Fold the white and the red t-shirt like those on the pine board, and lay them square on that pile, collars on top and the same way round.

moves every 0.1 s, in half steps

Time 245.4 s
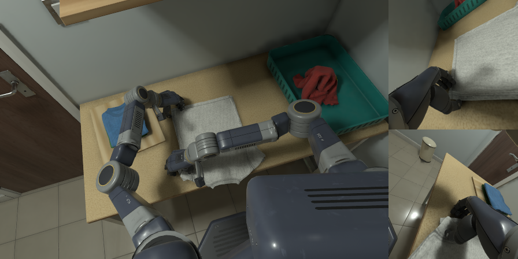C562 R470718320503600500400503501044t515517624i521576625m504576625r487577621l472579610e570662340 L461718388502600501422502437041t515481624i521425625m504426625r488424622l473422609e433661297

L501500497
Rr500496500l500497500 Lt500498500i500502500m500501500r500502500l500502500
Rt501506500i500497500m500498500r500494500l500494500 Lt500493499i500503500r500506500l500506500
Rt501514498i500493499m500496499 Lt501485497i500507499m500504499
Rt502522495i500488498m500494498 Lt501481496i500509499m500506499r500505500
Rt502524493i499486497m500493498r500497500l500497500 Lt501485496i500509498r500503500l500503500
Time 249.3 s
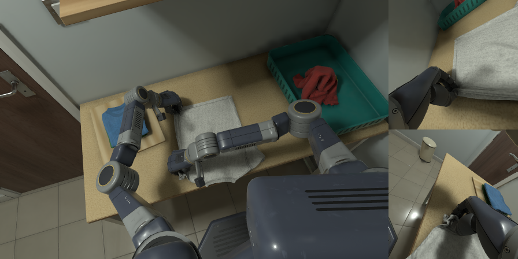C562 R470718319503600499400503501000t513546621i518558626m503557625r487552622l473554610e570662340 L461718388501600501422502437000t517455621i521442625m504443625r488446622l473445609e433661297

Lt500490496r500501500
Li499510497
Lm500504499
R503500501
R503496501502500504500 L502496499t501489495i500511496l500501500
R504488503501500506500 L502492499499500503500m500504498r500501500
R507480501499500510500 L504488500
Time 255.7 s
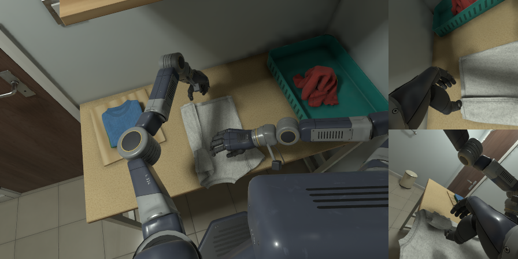C562 R509697329456590499410456504044t515518624i521576625m504576625r487577622l472579609e630645326 L487700395485598490423482439044t515483624i521424625m504424625r488423622l473422609e450644313

R533478523499512485500e505420504 L493476474504494495500
R535478527499512485500 L492476473504492495500
R539478529497510486500e515452485 L492478468503492494500
R541480533496510484500i500501500m500501500r500501500l500501500e514462483 L490478465502494495500i500499500m500499500l500499500
R542480536499510485500e516474480 L487478464503494496500
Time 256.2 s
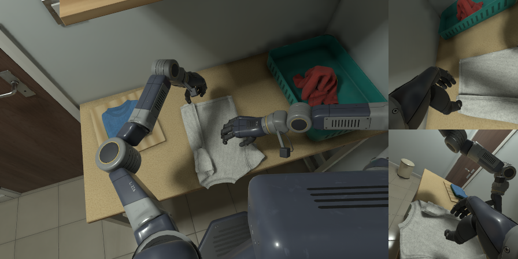C562 R520691338469595501406469514044t515517624i521576625m504576625r487577622l472579609e634627323 L485693388490599492426488433044t515483624i521424625m504424625r488423622l473421609e437644306

R543482538499510485500 L485478460504494495500
R545482541499510485500 L483478457504494495500
R546484543499510485500 L480480451504494495500
R550486546499510485500 L477482449504494495500
R552486549498510483500t500499500e503476489 L476484447502494495500t500501500
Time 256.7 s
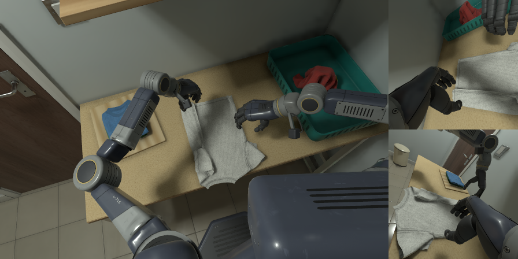C562 R534687350483599501404483524045t515517624i521577625m504577625r487577622l472579609e638622317 L480688376495600497430494429045t515483624i521423625m504423625r488423622l473421609e424646294

R554486553498510483500e502476492 L473484442502494495500e458502448
R555490554499510485500e502486495 L469484439504494495500
R552492549500510487500e501498497 L470486441503494496500
R546494543500508488500e505514497 L474490448503496496500
R535496535500506491500e503512501 L479492461501496497500
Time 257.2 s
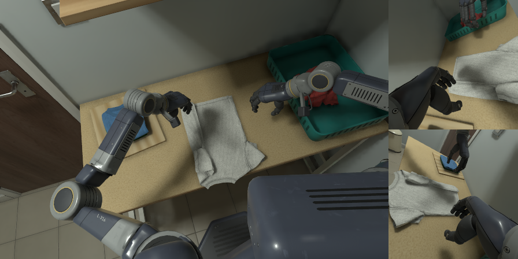C562 R549684364497600501406497533046t515516624i521577625m504577625r487577622l472579609e639620315 L472684361499600500434499425045t515484624i521423625m504423625r488423622l473421609e413648278

R525496525499504494500e497502504 L485494472
R511498512e497498504 L491498484500500500500
Re497500504
L501498497
hold
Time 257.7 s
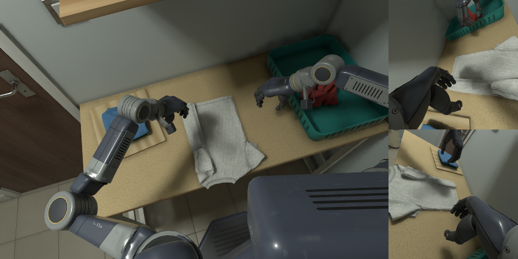C562 R552684368499600500406500535046t515516624i521577625m504577625r487577622l472579609e639620315 L470684357500600500435500424045t515484624i521423625m504423625r488423622l473421609e411648274

R501498497
hold
R498500501 L504500495
R495500507 L515500490
R490502515 L526500481500502500500
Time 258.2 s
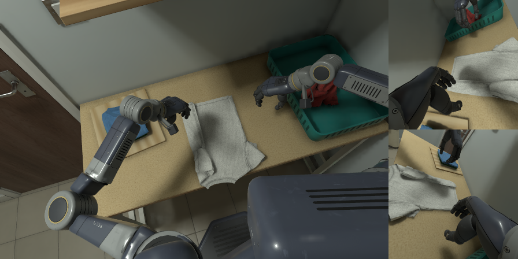C562 R552684369500600500406500534046t515516624i521577625m504577625r487577622l472579609e639621316 L472684356500600500435500424045t515484624i521423625m504423625r488423622l473421609e411648274

R486504524500498500500 L538500474500504500500
R481506528 L550502471500506500500
R479508532500498500500 L558506468500506500500
R478510535502496499500 L561508467500506500500e505498513
R475512534 L563508466500508500500
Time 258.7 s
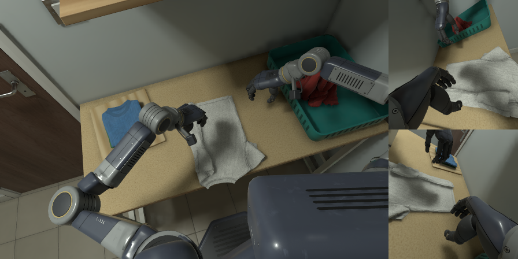C562 R546687379500600500405500532046t515516624i521577625m504577625r487577622l472579609e632625324 L487685347500600500431500428045t515484624i521423625m504423625r488423622l473421609e412649277

R474514532500498500500 L562508468502508499500
R476514531500498500500e468512529 L562512471500508500500
R477514529500496500500t500501500m500499500 L561514474500506500500
R476516527 L561514474500506500500
R473516526503498501500 L560514476499508498500e522502531
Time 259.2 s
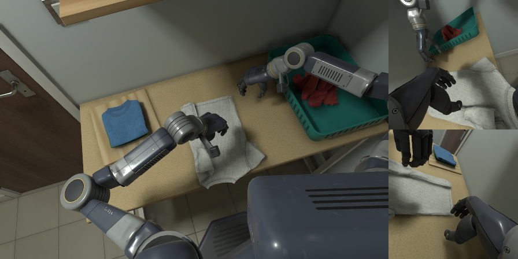C562 R539691388500600499404500530045t515517624i521577625m504576625r487577622l472579609e624629332 L505689340499600500426499433045t515484624i521423625m504423625r488423622l473421609e417650284

R475518525503496501500 L559516479499508498500
R476518522i500499500r500499500l500499500 L559518479502506499500
R475520521500498500500 L558518482502506499500
R475520521500496500500 L560518485500508500500
R472520520500494500500 L564520488498508501500e544502544
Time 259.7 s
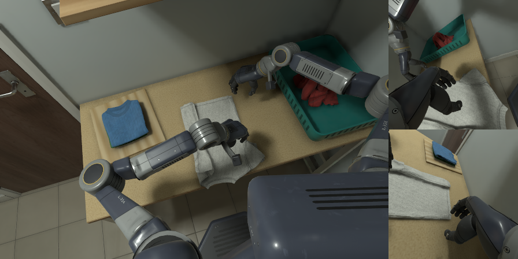C562 R532697395500600499403500526044t515517624i521576625m504576625r487577622l472579609e615635338 L522695336500600500421499439045t515484624i521423625m504423625r488423622l473421609e426652294

R469520519501494502500t500501500 L567524489498510501500
R466524516501494502500 L569528490501510502500
R465526515503492501500 L570534491501510502500
R468528513503492501500e456520515 L565536494498510501500
R475532509501494502500t500503500i500499500m500499500r500499500l500499500 L552540495498510501500
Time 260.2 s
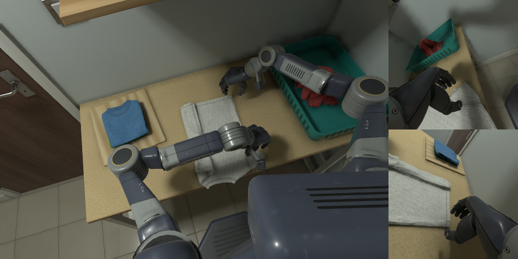C562 R523705400499600500402499519043t515518624i521576625m504576625r487577622l472579609e604641342 L540704334498600498415497447045t515484624i521423625m504423625r488423622l473421609e441655305

R482536505501494502500t500501500 L534544495501510502500
R488540502 L518546495500508500500e517516502
R496544500502498499500t500499500 L507546496
R498542496 L499542498
R501534497500500500500 L499534498
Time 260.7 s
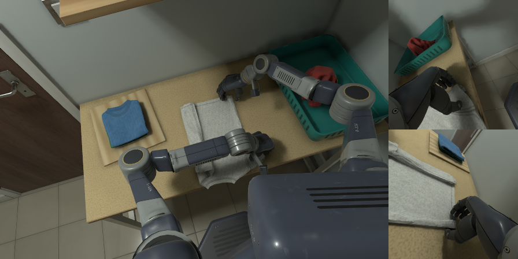C562 R521717400498600500401498516042t515519624i521575625m504575625r487576622l472578609e598649343 L544716334497600498413497451045t515484624i521423625m504423625r488423622l473421609e446661306

R501520497 L499520498
hold
Rt500502500r500495500l500495500 L499500498t501497500i500501500m500501500r500506500l500506500
Rt501509499i500496500m500498500 L497500499t501491499i500504500m500502500
Rt501518496i500492499m500496499 L496500497t501486498i500507499m500504499
